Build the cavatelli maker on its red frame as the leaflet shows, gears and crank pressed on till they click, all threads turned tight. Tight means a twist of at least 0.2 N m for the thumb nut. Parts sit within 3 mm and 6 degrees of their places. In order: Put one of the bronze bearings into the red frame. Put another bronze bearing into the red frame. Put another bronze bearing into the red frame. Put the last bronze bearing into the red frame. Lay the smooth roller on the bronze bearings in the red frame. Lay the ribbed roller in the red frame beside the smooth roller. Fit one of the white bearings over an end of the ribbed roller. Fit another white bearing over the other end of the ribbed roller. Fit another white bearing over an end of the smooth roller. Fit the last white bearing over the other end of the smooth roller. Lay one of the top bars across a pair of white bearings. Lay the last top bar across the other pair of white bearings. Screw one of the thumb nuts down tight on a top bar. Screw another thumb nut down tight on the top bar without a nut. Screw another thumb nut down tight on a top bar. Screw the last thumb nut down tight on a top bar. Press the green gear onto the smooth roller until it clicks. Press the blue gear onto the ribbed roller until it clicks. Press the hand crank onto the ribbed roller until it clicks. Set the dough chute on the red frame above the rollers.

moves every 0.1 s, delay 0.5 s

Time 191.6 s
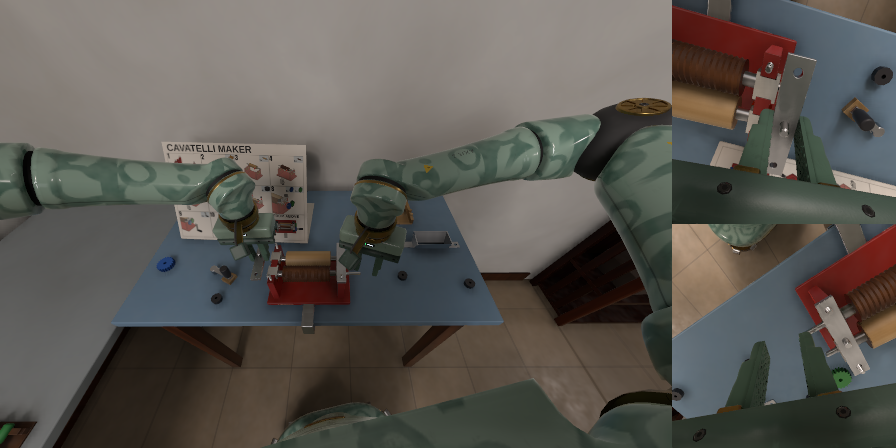C548 R519606314501600498405502533029e589532316 L457612327500600500400500499021e403528288

L506498500
L506499500500501500500
L506499501
L506499501
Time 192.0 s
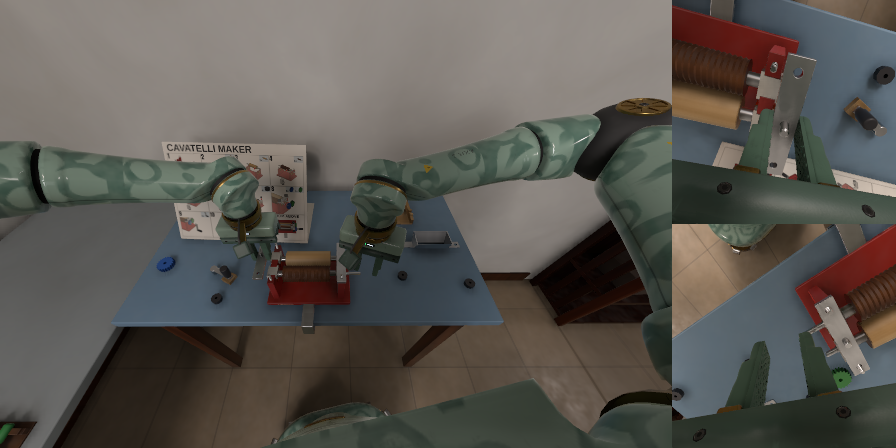C548 R519606314501600498405502533029e589532316 L459612327499600499400499499021e404527288

L505499500
L505500500500501500500
L503502500
L501504500
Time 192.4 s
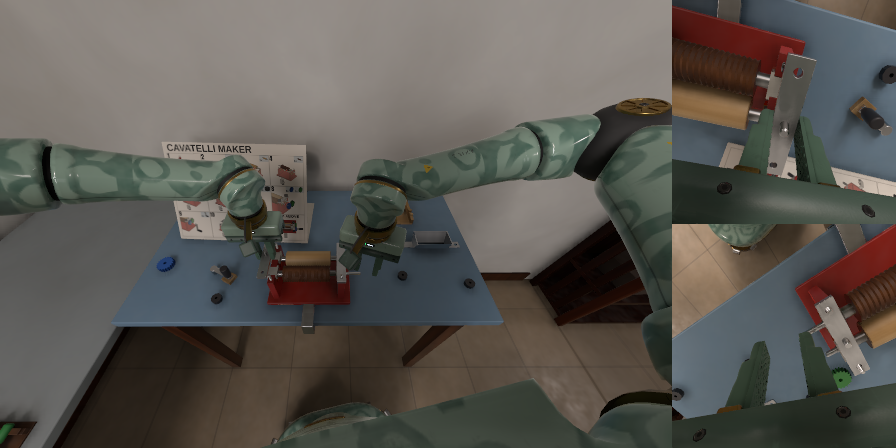C548 R519606314501600498405502533029e589532316 L461612328499600499400499500021e407527290

L500505500
L500505500
L500505499
L500505499
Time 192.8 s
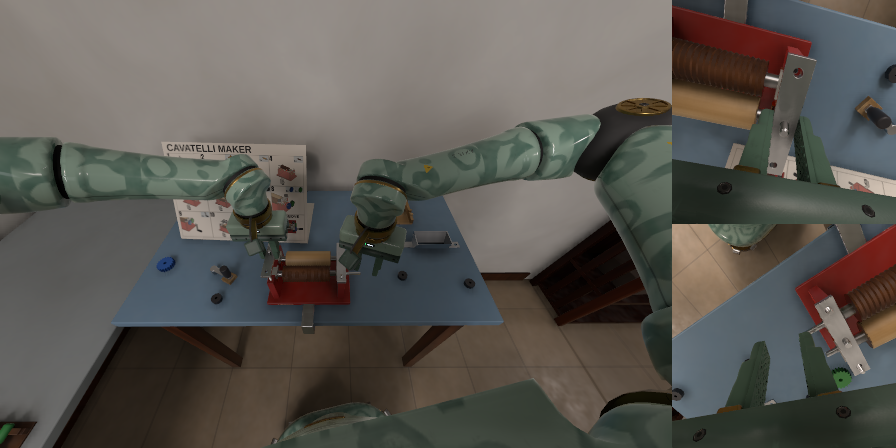C548 R519606314501600498405502533029e589532316 L463612328499600499400499501021e409528290

L500505499
L500506500
L499509500
L500500500
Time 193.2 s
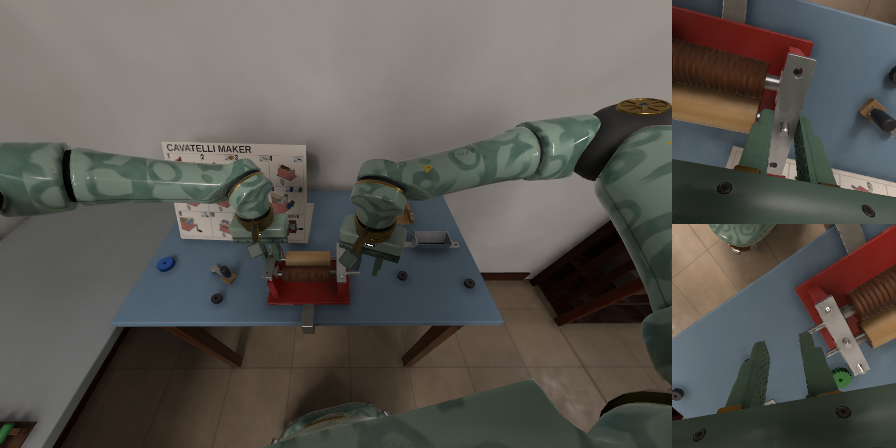C548 R519606314501600498405502533029e589532316 L464614328499600499400499501021e409529291

hold
hold
hold
hold
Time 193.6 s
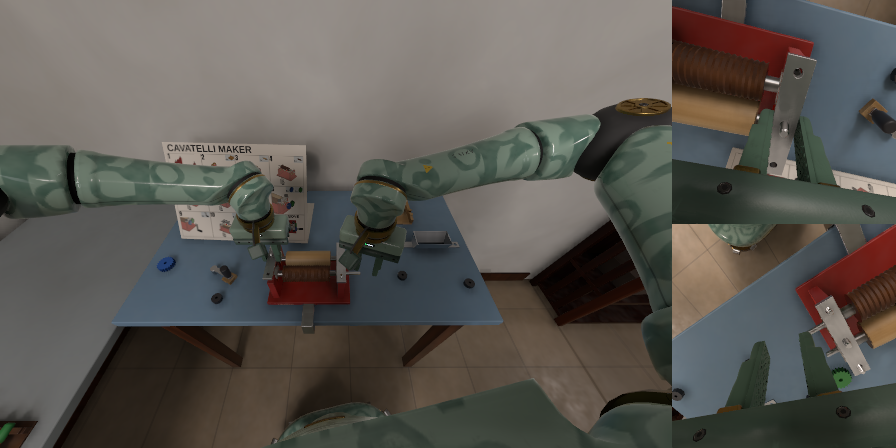C548 R519606314501600498405502533029e589532316 L463615328499600499400499501021e409530292

hold
hold
L500501499
L500504498
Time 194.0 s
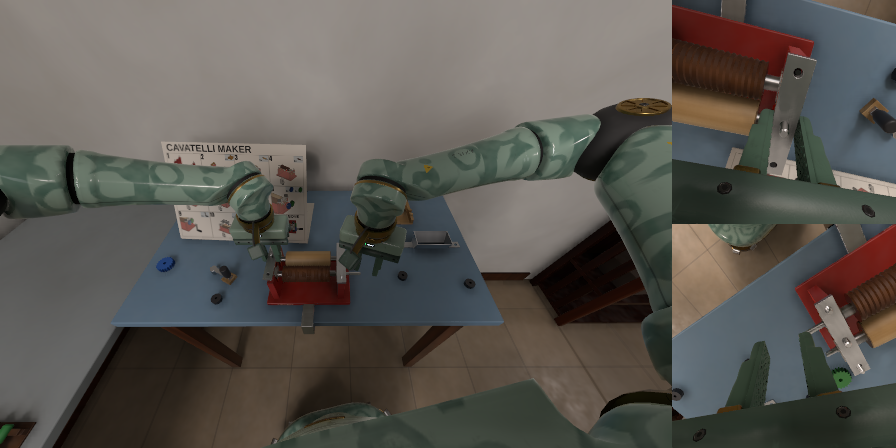C548 R519606314501600498405502533029e589532315 L464615328499600499400499501021e409530291

L500505498
L500506498
L500506498
L500505498
L500505498499500500500
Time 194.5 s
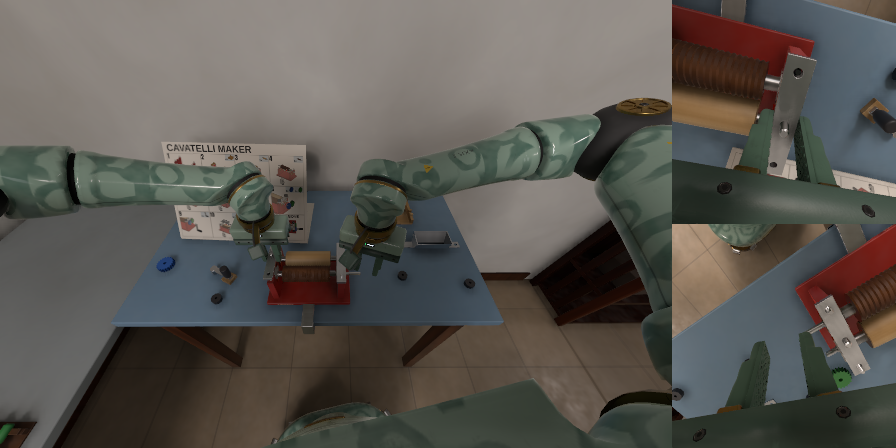C548 R519606314501600498405502533029e589532316 L464616328499600499400499501021e409530291

L500506498
L500504498
hold
L500500498
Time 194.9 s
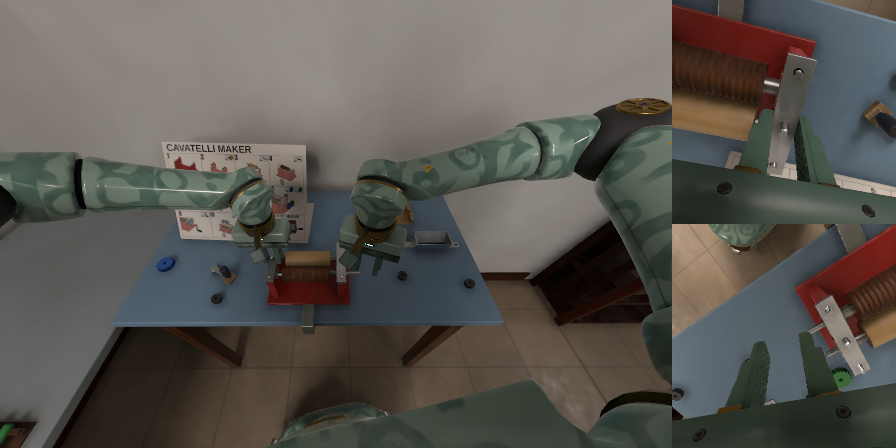C548 R519606314501600498405502533029e589532315 L464618328499600500400499501021e410531291

hold
L500500498500500500510
L500500498500500500508
hold
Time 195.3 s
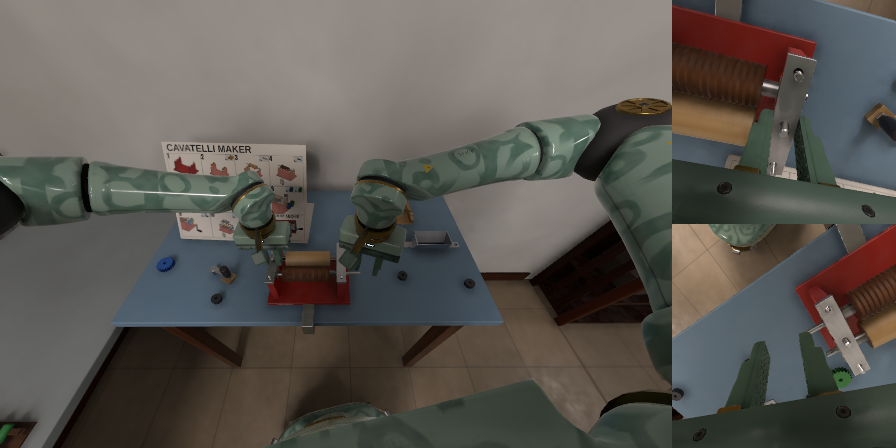C548 R519606314501600498405502533029e589532316 L463620328499600499400499501021e410533291

hold
L500499500
R508504504 L500489500
R520511509500500500508 L499474499
R533519515501501500500 L489468491500497500500
R541524519501501501511 L473470480500492500500
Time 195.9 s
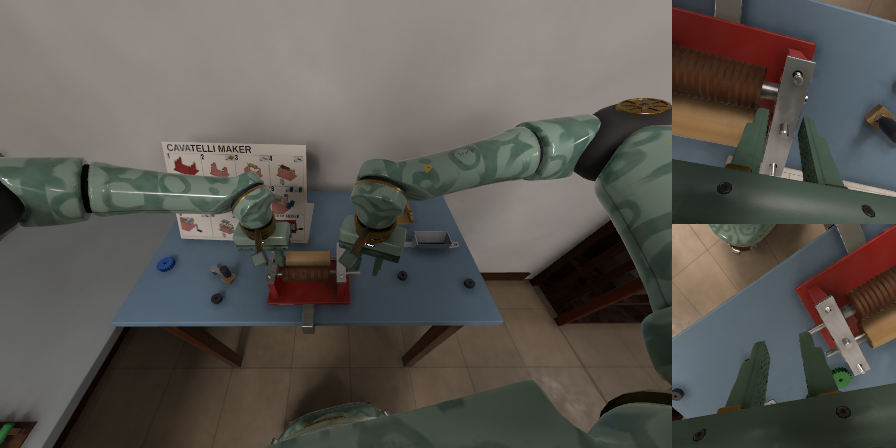C548 R519606314501600498405502533029e589532316 L463620328499600499400499501029e410533292

R544527522501501501500 L460476472500489500500
R545528522 L454482467499488500500
R541528519502501500500 L453486466499488500500
R534529516 L453487466500488500500
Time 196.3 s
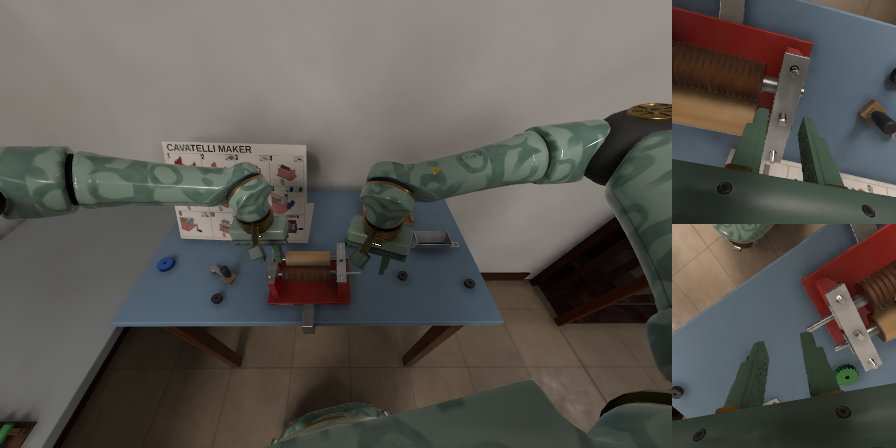C548 R524609317501600498405502533037e592533314 L463613327499600499400499501029e409530291

R522527510 L456488468500489500500
R510524505 L460490471499490500500
R502516501 L467493477499493500500
L475495482499496501500
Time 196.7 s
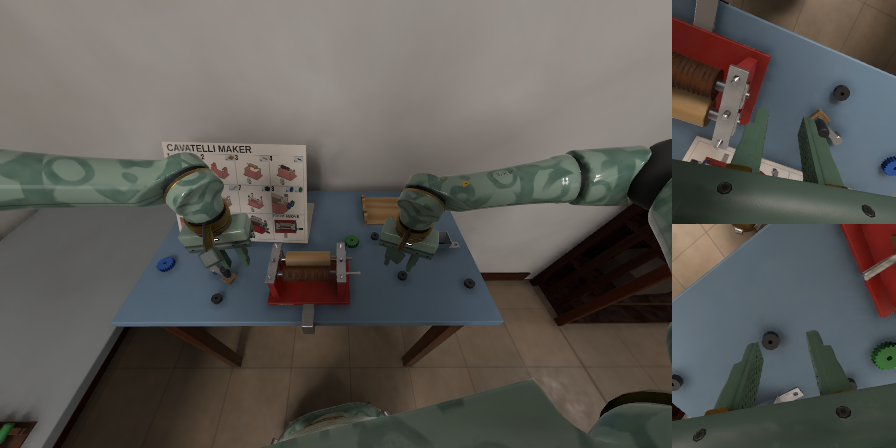C548 R543621326500600499406501534042e606538307 L446604316500600499401500485029e393522280

R500500500 L485497489
hold
L499499499500500500500
hold
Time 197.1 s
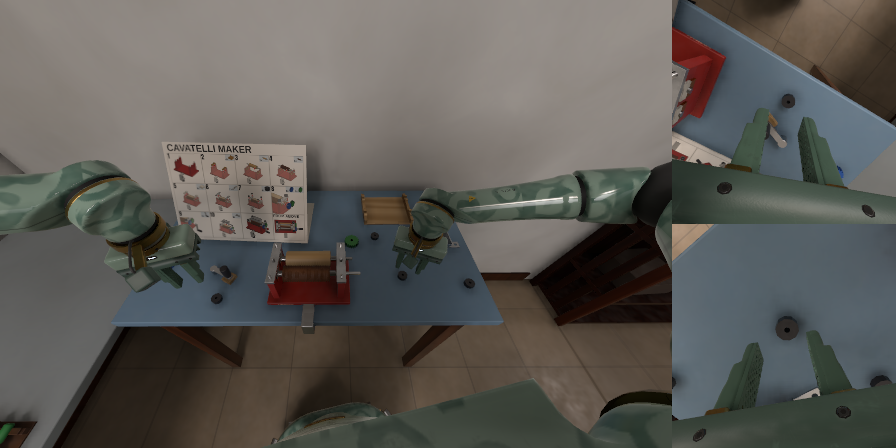C548 R551632330500600500406500534042e610543303 L428599304501600500404500470029e377520261

hold
hold
R499515501500499500500
R499528503500498500500
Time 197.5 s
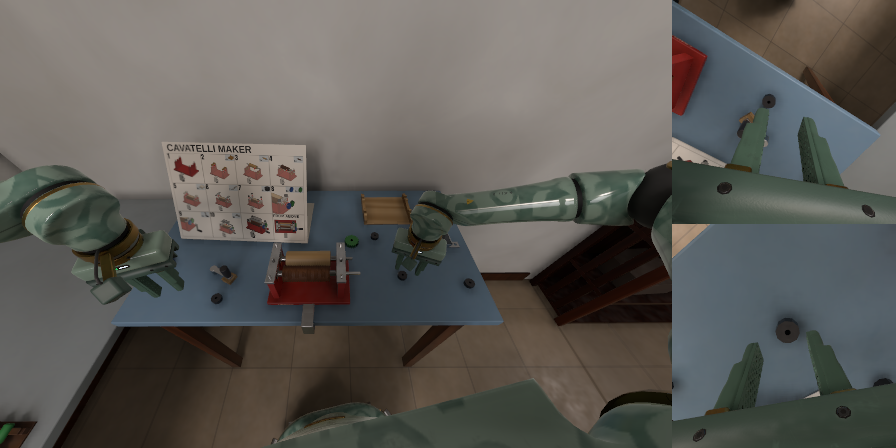C548 R551633330500600500406500534042e610544303 L423598300500600499405500468029e373520253

R499528502
R500518500
R500509499
R500504500501500500460
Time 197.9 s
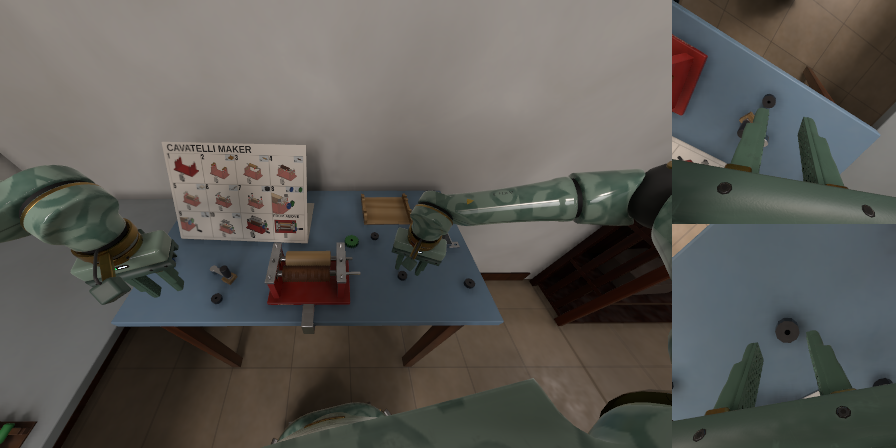C548 R551633330500600500406500534042e610544303 L423598300500600499405500468029e373520253

R500501500500500500460
R500500500500499500475 L500500500
hold
R500498499
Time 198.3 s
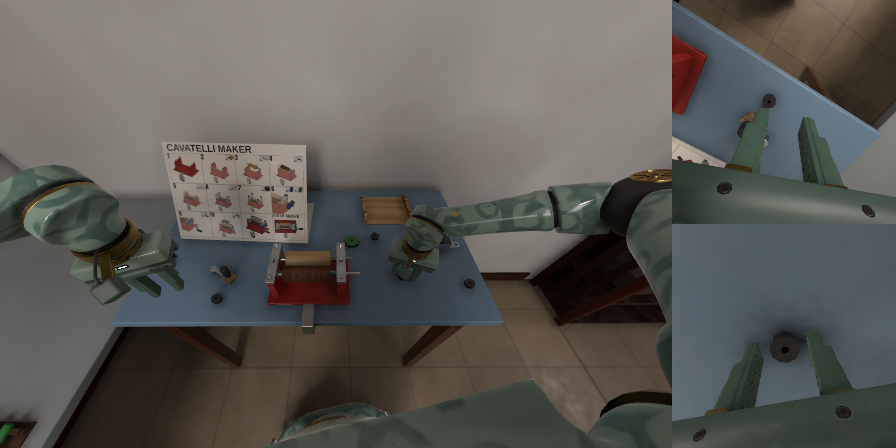C548 R550643330500600500405500533042e607549305 L423598300500600499405500468029e373520253

R497484498500499500500
R491468497500497500500
R476458493500489500500
R461457488500482500500
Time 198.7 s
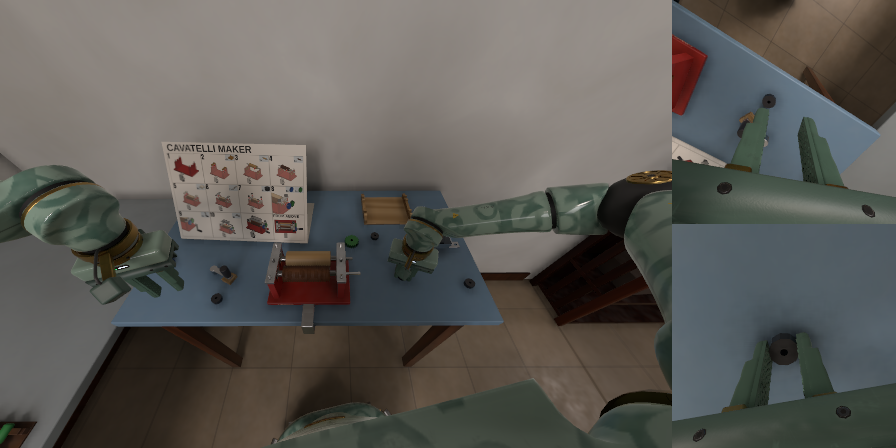C548 R550644330500600500405500532024e606550305 L423598300500600499405500468029e373520253

R452458486500478500500
R449460486499477500500
R448461486499477500500
R448462485500478500500
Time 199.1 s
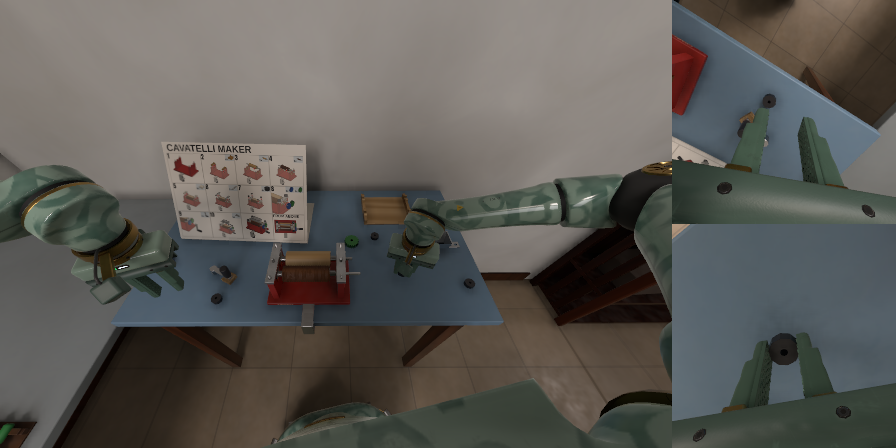C548 R547635330500600501404500528024e607546305 L423598300500600499405500468029e373520253

R451467486500480500500
R456475487500482500500
R470493491500489500500
R485509495500496500500
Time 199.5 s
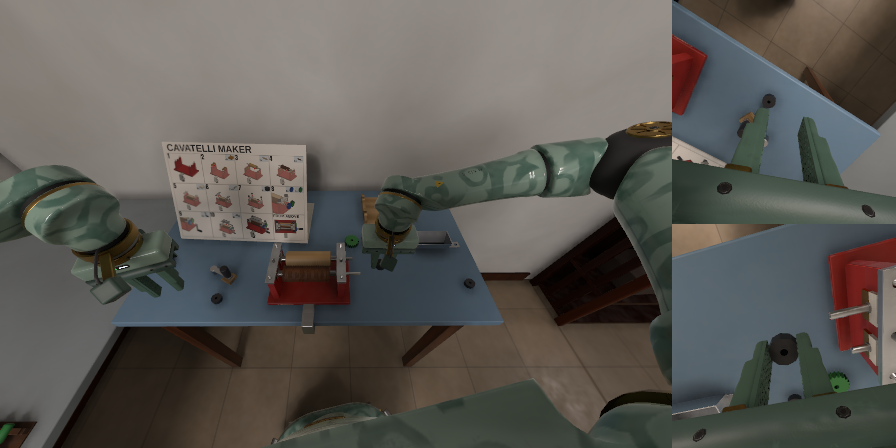C548 R527618324500600500400500496024e597537312 L423598300500600499405500468029e373520253

R495511498500499501500
hold
R500500500
R500500500500500500500
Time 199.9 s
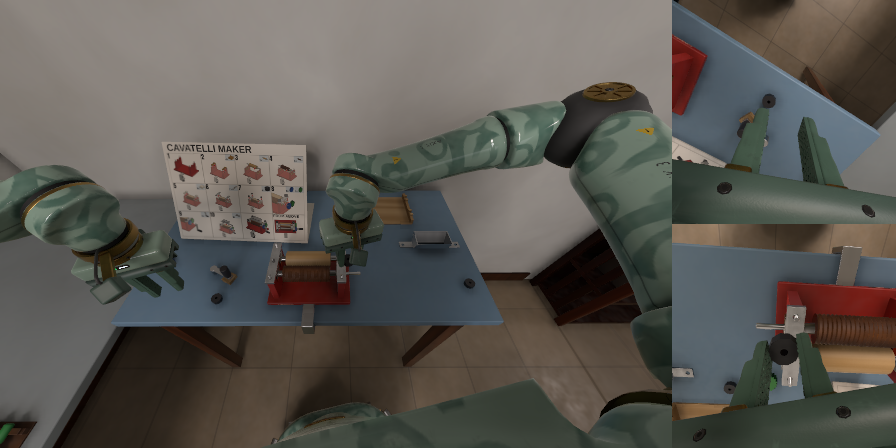C548 R507605319501600501405501468024e579529318 L423598300500600499405500468029e373520253

hold
R501501499500498500500
R502504496500491499500
R503509493500483499500
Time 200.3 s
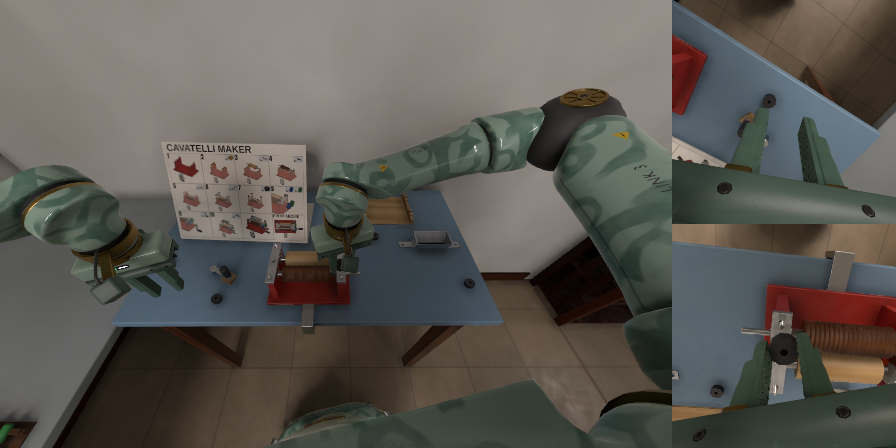C548 R505609318500600500406500467024e575531319 L423598300500600499405500468029e373520253

R502510495501477499500
R501509498501474500500
R500508499500472500500
R500506499500474500500
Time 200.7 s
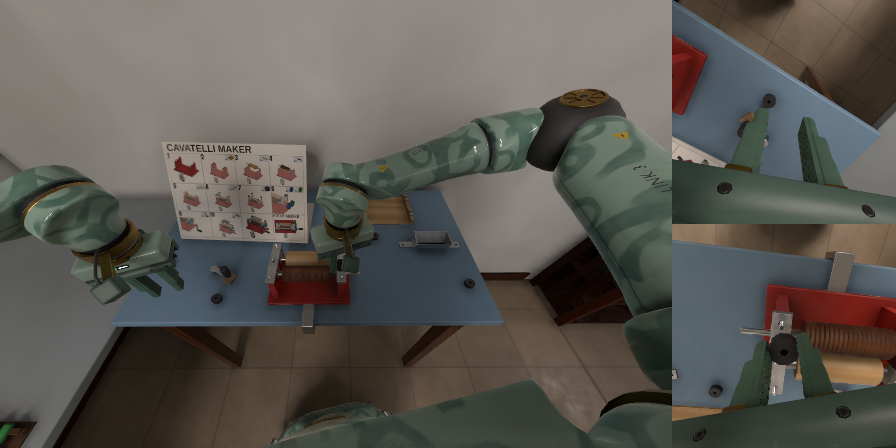C548 R505609318500600500407500464024e575531319 L423598300500600499405500468029e373520253

R500505500500484500500
R500504500500494500500
hold
hold
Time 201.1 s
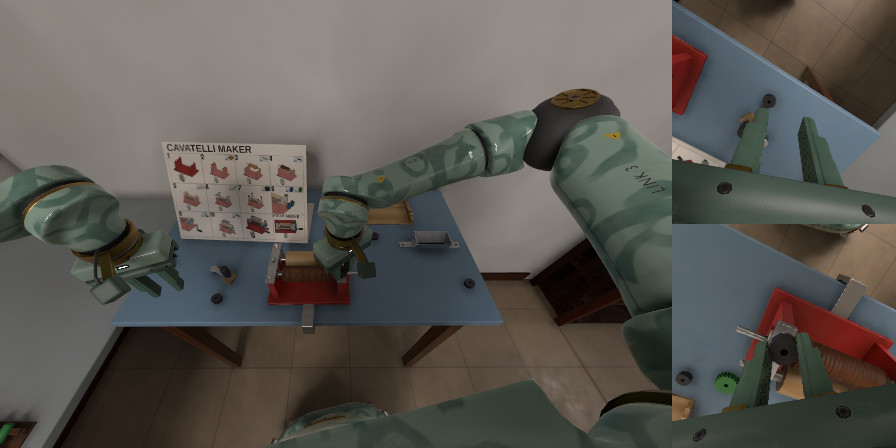C548 R506613317501600501424501435024e573531320 L423598300500600499405500468029e373520253

hold
hold
R500502499
R500504500
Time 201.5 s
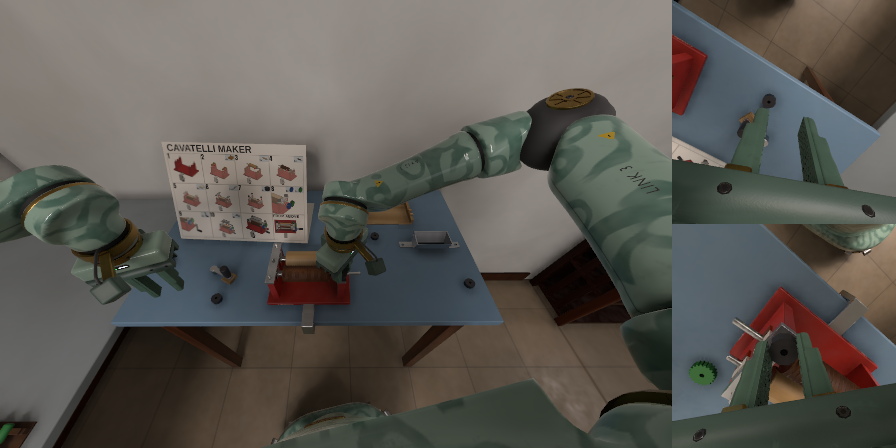C548 R506616317501600500439501421024e572531320 L423598300500600499405500468029e373520253

R500504500
R500502499500503500500
R500501499501523500500
R500501499500544500500
R501501499500555500500
R501501499500557501500
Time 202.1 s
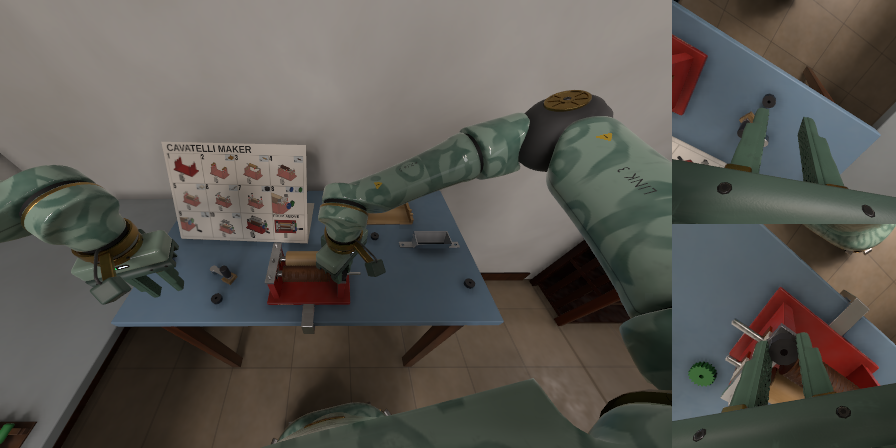C548 R506616317501600501439501421024e572532320 L423598300500600499405500468029e373520253

R501501499500558501500
R501501499500557501500
R501501499500558501500
R501501499499558501500
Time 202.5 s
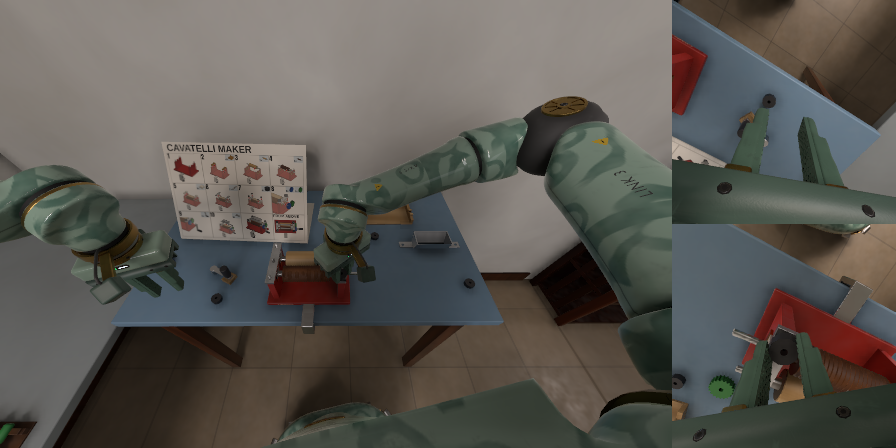C548 R506617317501600501417502445024e573534320 L423598300500600499405500468029e373520253

R501501499499559501500
R501501499500558501500e506522496
R502501500500557501500
R502501500500558501500
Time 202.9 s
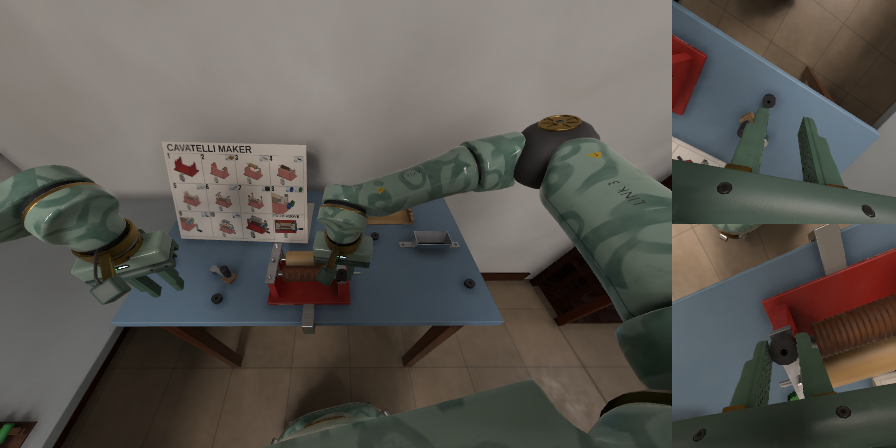C548 R506617317501600501403501524024e575539320 L423598300500600499405500468029e373520253

R502501500501558501500
R502501500501558501500
R502501500501558501500
R502501500500558500500
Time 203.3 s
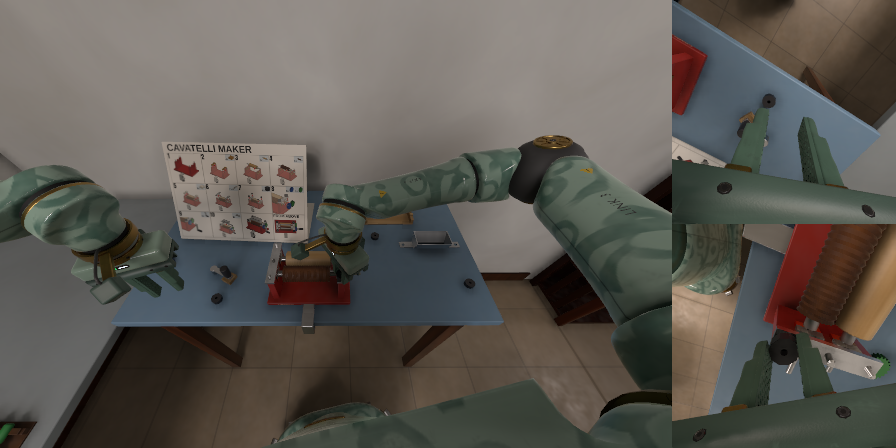C548 R506617317502600501453500588024e576546319 L423599300500600499405500468029e373520253

R502501500500558500500
R502501500500557500500
R502501500500558501500e502513496
R502501500501559501500e502507498
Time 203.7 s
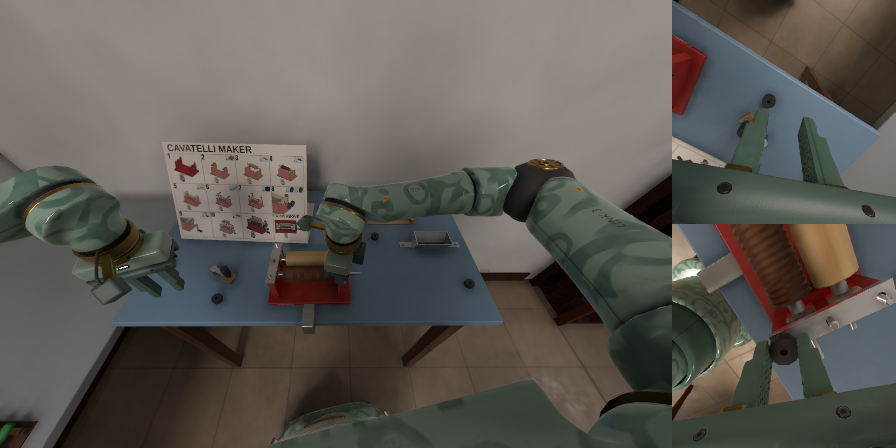C548 R506617317501600501534499594024e578554317 L423599300500600499405500468029e373520253

R502501500500558501500e501503499
R502501500500558501500e501500499
R502501500500558501500e501500499
R502501500500558501500e501502499
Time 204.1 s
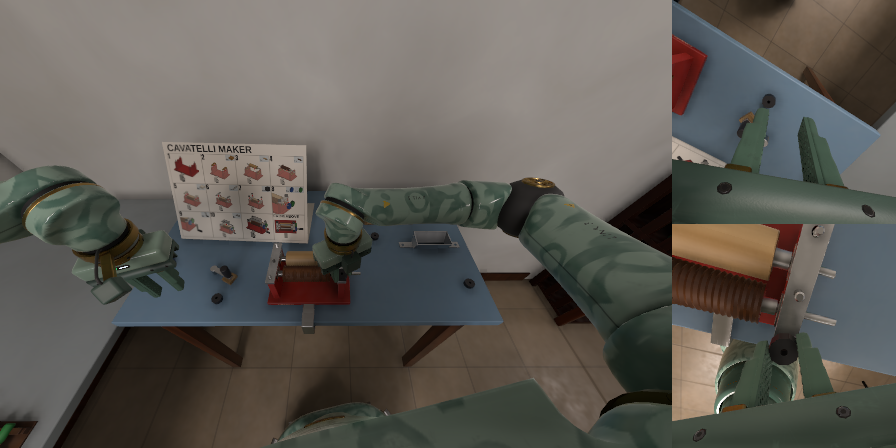C548 R505617317501600501592499538024e578561315 L423599300500600499405500468029e373520253

R502501500500558501500e502502499
R502501500500558501500
R502501500501557501500
R502501500501558501500
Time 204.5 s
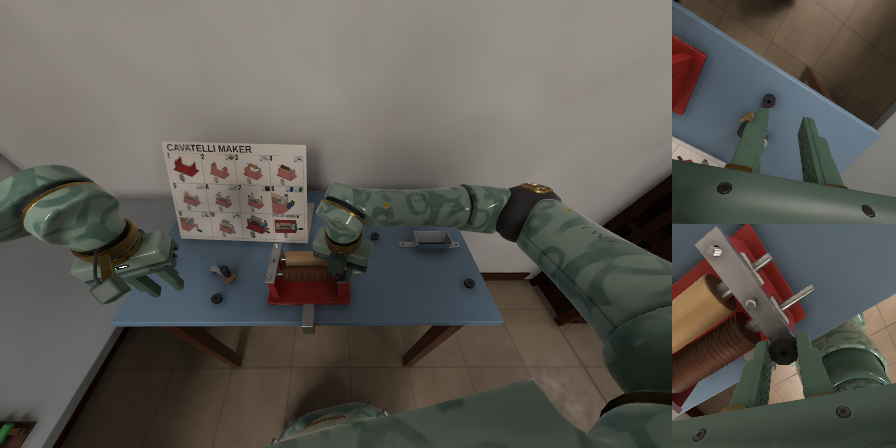C548 R505617317501600501590499456024e578562315 L423598300500600499405500468029e373520253

R502501500501558501500
R503501500501554501500
R503501500501535500500
hold
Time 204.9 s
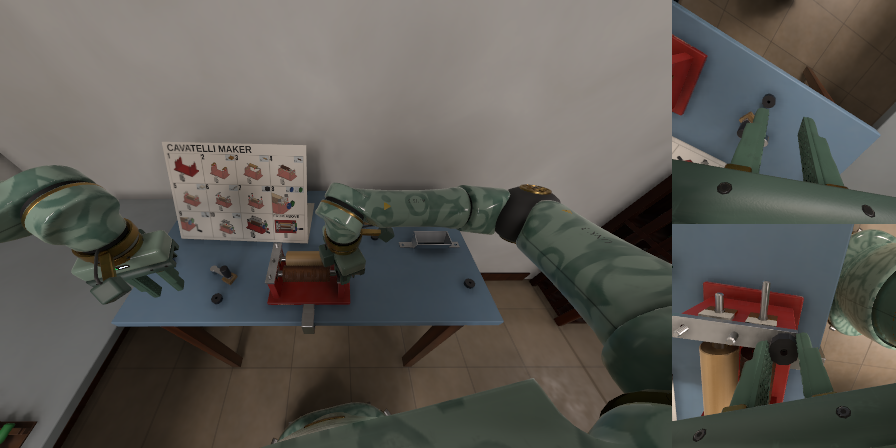C548 R506617317501600500528500404024e578563314 L423599300500600499405500468029e373520253

R503501500500503500500
hold
hold
R501500500500500500500
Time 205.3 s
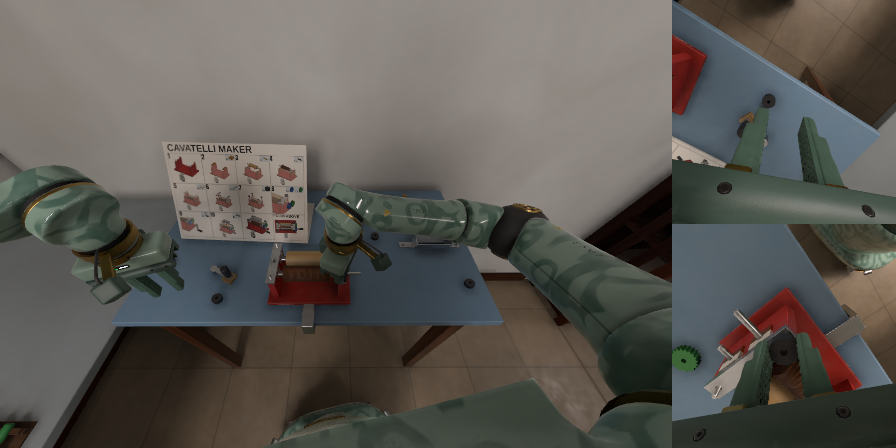C548 R506617317501600501449501414024e577571311 L423599300500600499405500468029e373520253

hold
hold
hold
R500500500
hold
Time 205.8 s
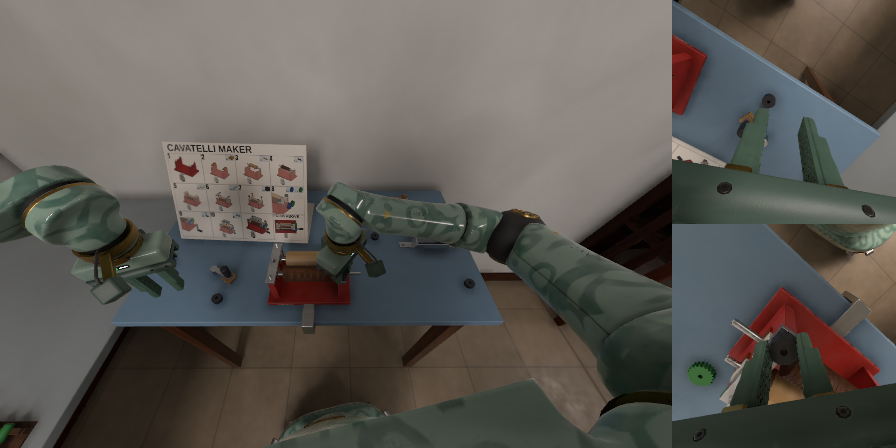C548 R505617317501600500439501421024e577572311 L423599300500600499405500468029e373520253

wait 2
R500500500500496500510
R501500500501477500500
R502501500501456499500
R502500500500446499500
R501499499499444499500
R500499499500443500500e501475509
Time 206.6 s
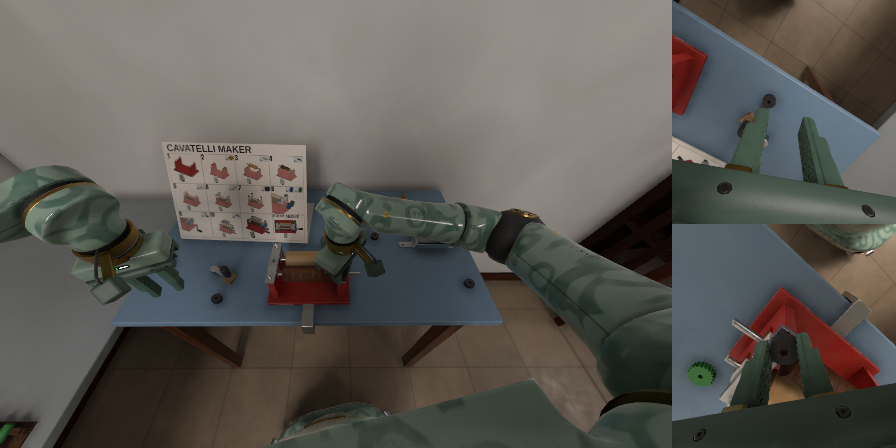C548 R505617317501600500440501420029e577572311 L423598300500600499405500468029e373520253

R499499499500443500500
R500499500500443499500
R500499500500444499500
R500499500499443500500
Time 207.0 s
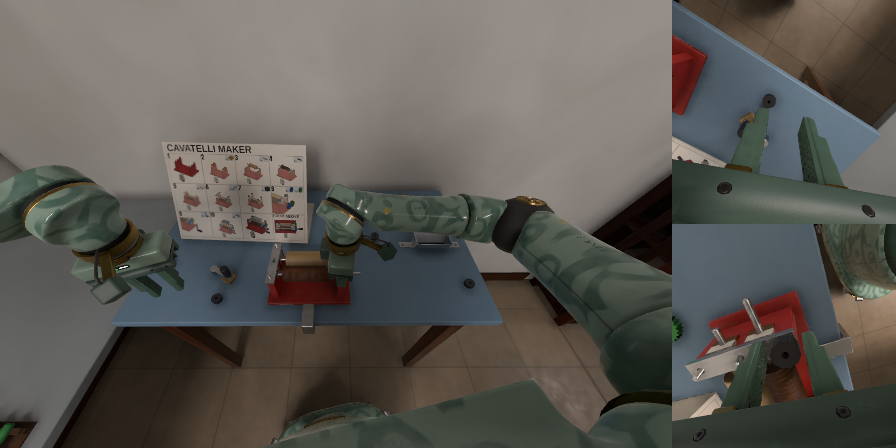C548 R506617317501600501499501400034e578567313 L423598300500600499405500468029e373520253

R500499499499444500500
R500500499500444500500
R500500499501443500500
R500499500501443499500
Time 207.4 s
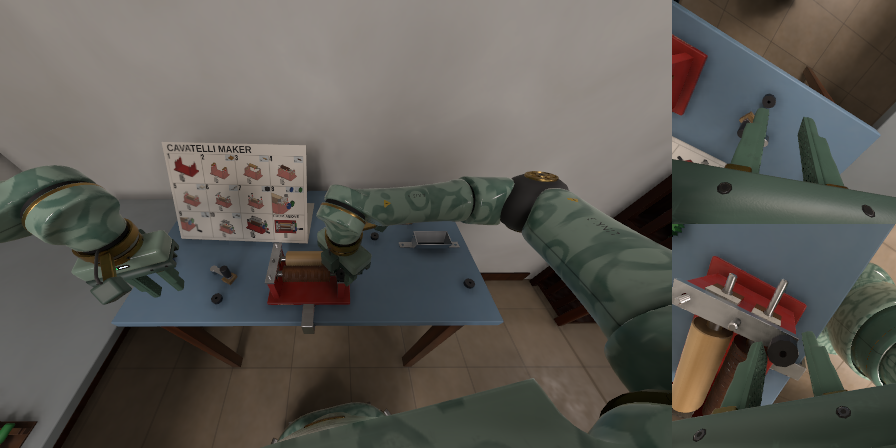C548 R506617317501600501574500432034e578558316 L423599300500600499405500468029e373520253

R500499500500443499500
R499499499500443499500
R500499499500443500500
R500499499500443500500
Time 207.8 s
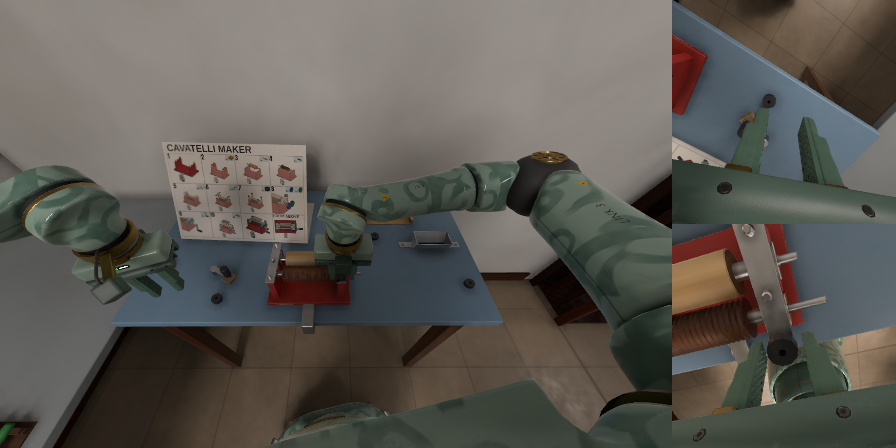C548 R506618317501600501600499509034e577550318 L423599300500600499405500468029e373520253

R500499500500443500500
R500499500500443499500
R500500500500444499500
R500500499500443500500
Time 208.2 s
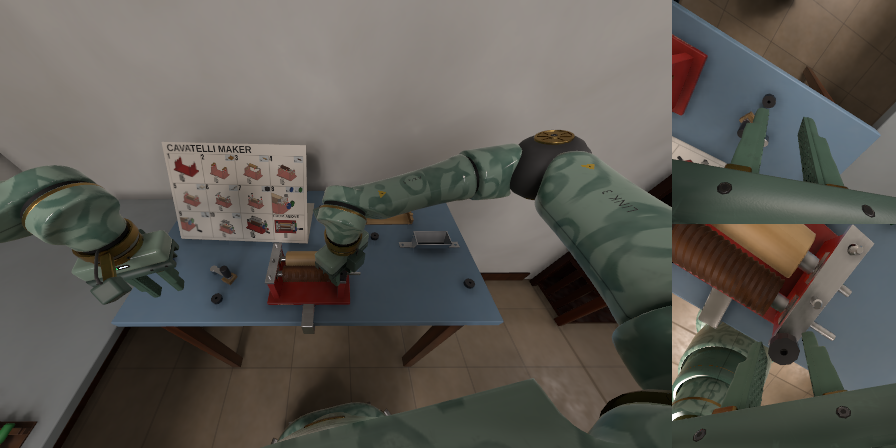C548 R506617317501600501560498580034e575543319 L423599300500600499405500468029e373520253

R500499499500443500500
R500499499500443499500
R500499500500443499500
R500499500500444500500
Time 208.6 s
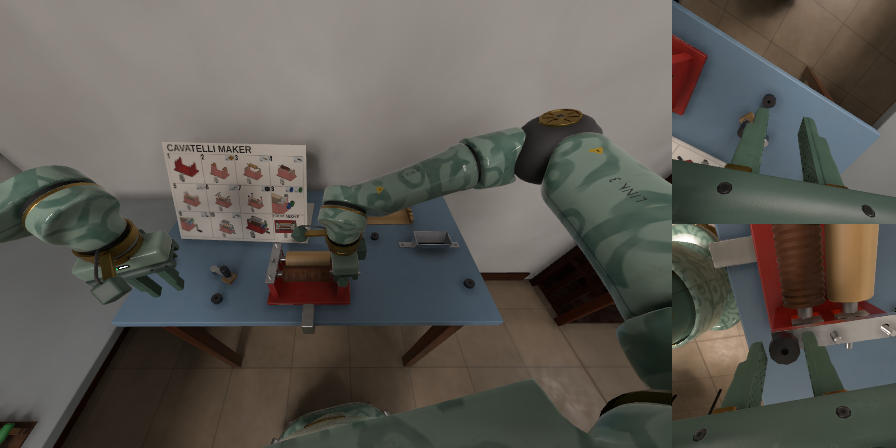C548 R506617317501600501481499598034e574537320 L423599300500600499405500468029e373520253

R500500500500444500500
R500500499500443500500
R499499499500442499500
R500499500501443499500
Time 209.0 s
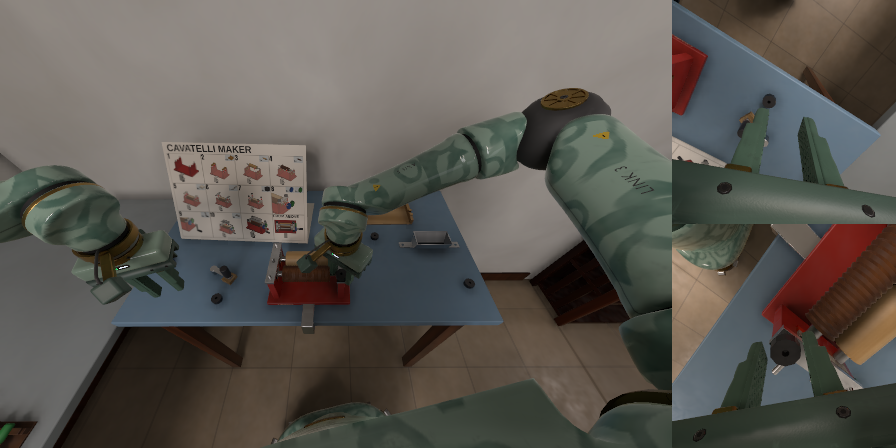C548 R506617317501600501414501551034e571531320 L423599300500600499405500468029e373520253

R500500500501448500500
R500499499500466500500
hold
hold
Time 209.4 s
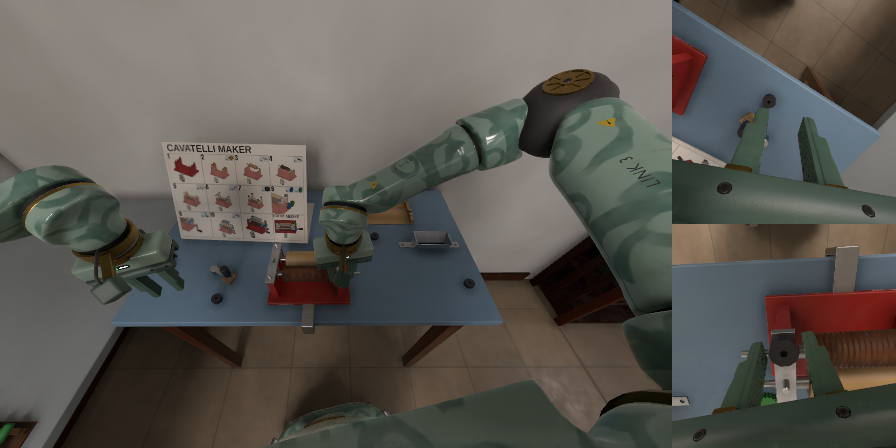C548 R506617317501600501405501470034e569526320 L423599300500600499405500468029e373520253

R500500500
R500500500500500500466
hold
hold
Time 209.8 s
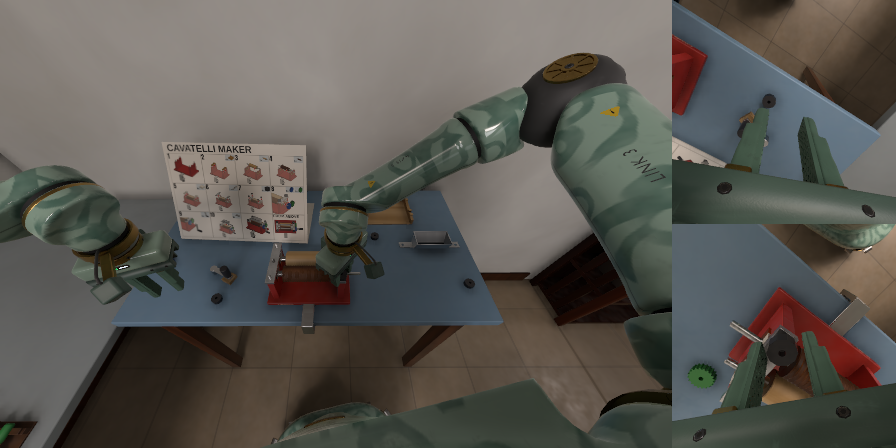C548 R506617317501600501439501421034e566523319 L423599300500600499405500468029e373520253

hold
R500499499500504500500
R500499499500523500500
R500499499500544501500
R500499499500555501500
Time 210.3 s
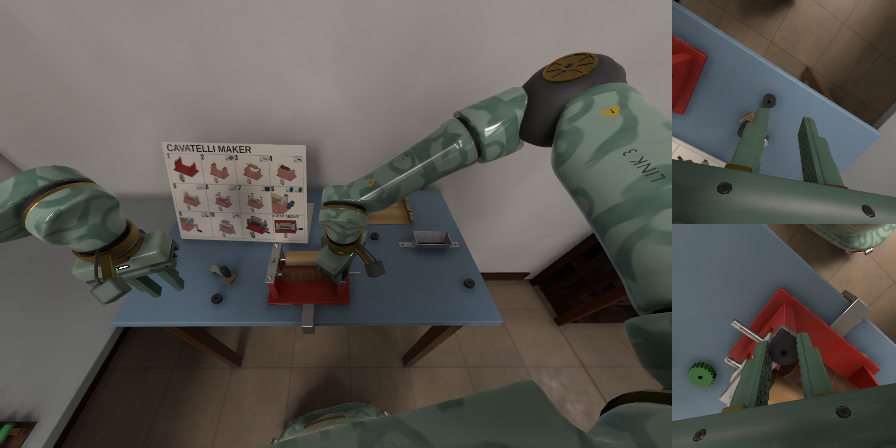C548 R506617317501600501439501421024e566522319 L423599300500600499405500468029e373520253

R500499499500557501500
R500499499500557501500
R500499499500557501500
R500499499500558501500
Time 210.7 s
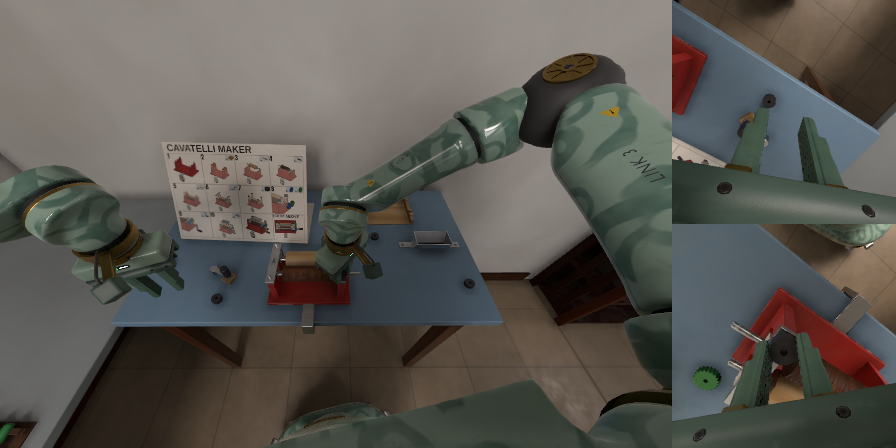C548 R506617317502600501429502430024e567523319 L423599300500600499405500468029e373520253

R500499499500557502500
R500499499500556502500
R500499499500557501500
R500499499500557501500
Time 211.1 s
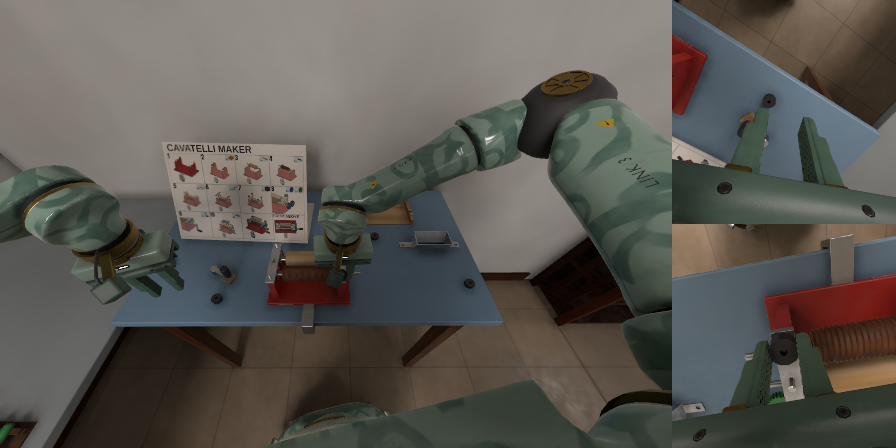C548 R506617317502600501400502493024e569527320 L423599300500600499405500468029e373520253

R500499499500557501500
R501499499501557501500
R501499499501558501500
R501499499501557501500
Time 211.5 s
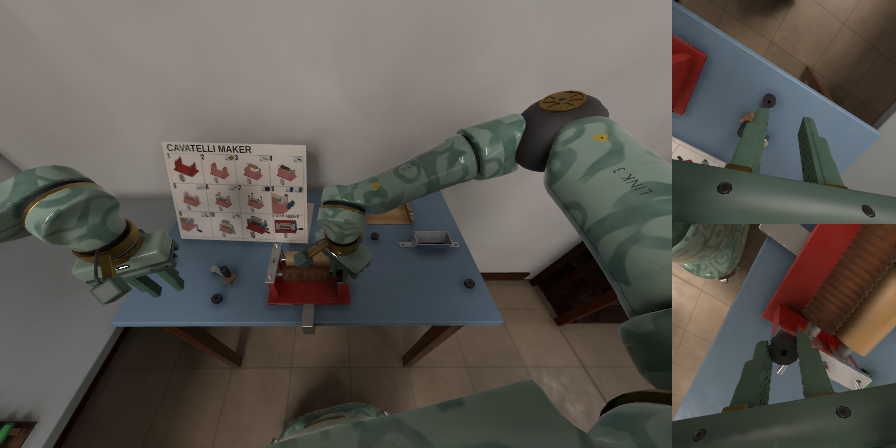C548 R506617317502600501436501577024e572532320 L423599300500600499405500468029e373520253

R501499499501557501500
R501499499501557501500
R501499499500556501500
R501499499500556501500
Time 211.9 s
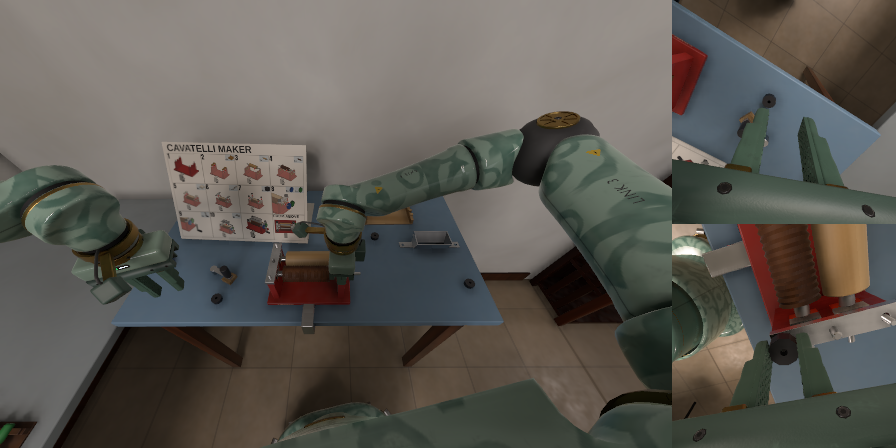C548 R506617317502600500514499599024e574538320 L423599300500600499405500468029e373520253

R501499499500557501500
R501499499500558501500e504521495
R501499500500557501500
R502500500500557501500
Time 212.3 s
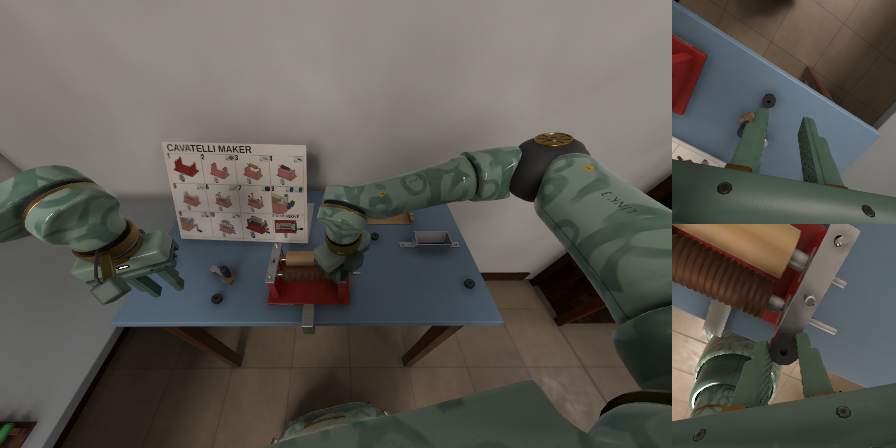C548 R506617317501600501583498555024e576545319 L423599300500600499405500468029e373520253

R502500500501557501500
R502500500501557501500
R502500500501556501500
R502500500501557501500
